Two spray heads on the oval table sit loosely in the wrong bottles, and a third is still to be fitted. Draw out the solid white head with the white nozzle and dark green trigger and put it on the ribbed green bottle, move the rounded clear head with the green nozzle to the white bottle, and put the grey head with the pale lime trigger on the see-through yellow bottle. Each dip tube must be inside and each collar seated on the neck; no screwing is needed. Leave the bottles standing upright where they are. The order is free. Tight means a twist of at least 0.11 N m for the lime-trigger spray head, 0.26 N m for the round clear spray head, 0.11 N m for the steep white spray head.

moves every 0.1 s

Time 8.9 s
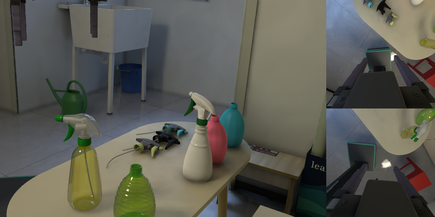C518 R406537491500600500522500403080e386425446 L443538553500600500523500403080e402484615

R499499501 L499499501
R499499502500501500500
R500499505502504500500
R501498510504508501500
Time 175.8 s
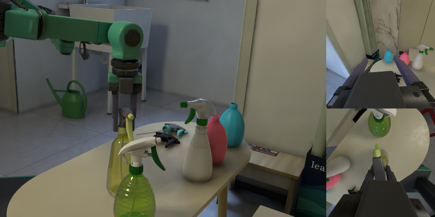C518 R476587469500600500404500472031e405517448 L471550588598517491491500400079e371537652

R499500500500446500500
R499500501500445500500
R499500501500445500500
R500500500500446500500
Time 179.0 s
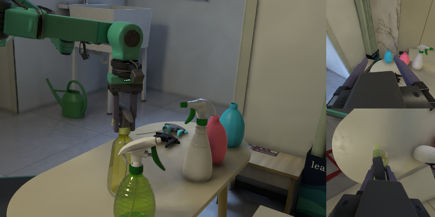C518 R477587470501600501594499534031e405517448 L471550588598517491491500400079e371537652

R498506499499554501500
R498506499500554501500
R498506499500554501500
R498506499500554501500e503498501
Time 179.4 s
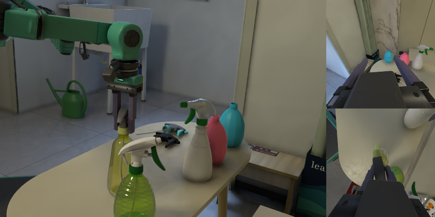C518 R477587470501600500585499447031e405518448 L471550588598517491491500400079e371537652

R498506499500554501500
R498506499500554501500
R497506499500554501500
R497506499500554501500
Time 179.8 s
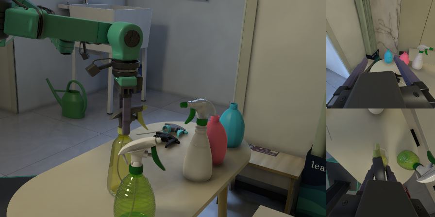C518 R477587470501600500531500405031e405517448 L471550588598517491491500400079e371537652

R498506499500554501500
R498506500500554501500
R498506500500554501500
R498506500500554501500
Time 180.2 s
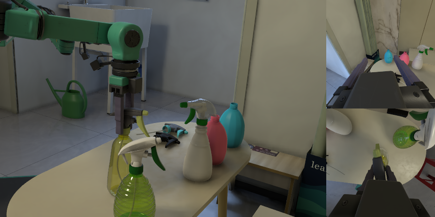C518 R477587470501600499453500412031e406518449 L471550588598517491491500400079e371537652

R498506500500554500500
R498506500500554500500
R498506499501554500500
R498506499501554500500
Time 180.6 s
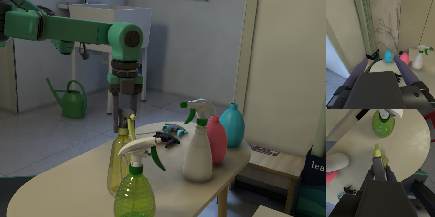C518 R477587470500600499404500472031e405518449 L471550588598517491491500400079e371537652

R499506500500554500500e501497500
R499506500500554501500e502498501
R499506500500551500500
R498506500500532500500
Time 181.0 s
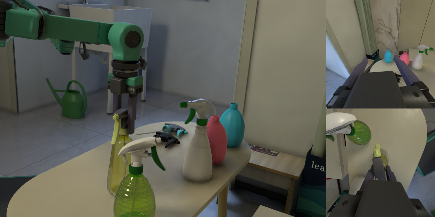C518 R477587470500600500413500549031e406518449 L471550588598517491491500400079e371537652

hold
hold
hold
R499500500
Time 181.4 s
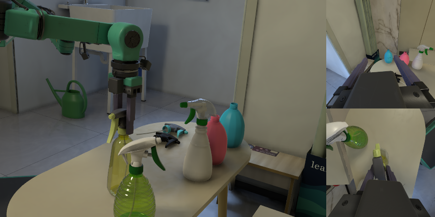C518 R477587470500600500423500564031e406518449 L471550588598517491491500400079e371537652

R499496500500498500500
R499495499500479500500
R499496500500458500500
R499497501500449500500
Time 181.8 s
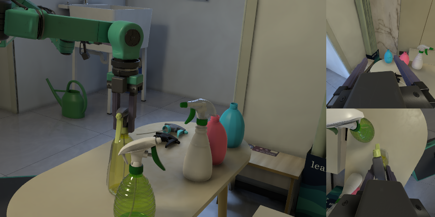C518 R476586469500600500404500527031e405518448 L471550588598517491491500400079e371537653

R499498501500447500500
R499499500500447500500
R499500500500447500500
R499499500500447500500
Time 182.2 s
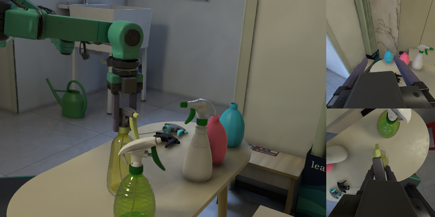C518 R476586469500600500414500449031e405518448 L471550588598517491491500400079e371537653

R499499500500447500500
R499499500500448500500
R499499500500448500500
R499499500500447500500e500497500
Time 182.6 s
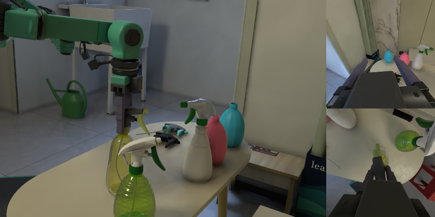C518 R476586469500600500477500403031e405518448 L471550588598517491491500400079e371537653

R499499501500447500500
R499498501500447500500
R499499500500447500500
R499499500500447500500
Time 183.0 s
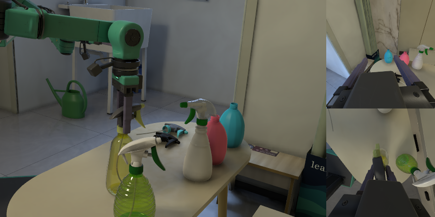C518 R476586469499600500546500411031e405517448 L471550588598517491491500400079e371537652

R499499500500447500500
R499499501500447499500
R499499500500447499500
R500499500500447500500
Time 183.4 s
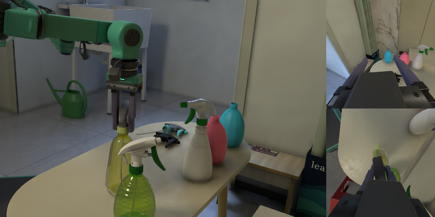C518 R476586469500600500598500482031e405517448 L471550588598517491491500400079e371537652

R500499500500447500500
R499499501500447500500
R499498501500447500500e501496500
R499499500500447500500
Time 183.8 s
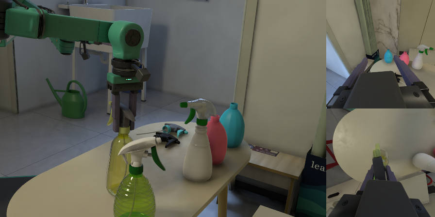C518 R476586469499600500586501550031e406517448 L471550588598517491491500400079e371537652

R499498500500447500500
R499499501500447500500
R500499501500447500500
R499499500501447500500
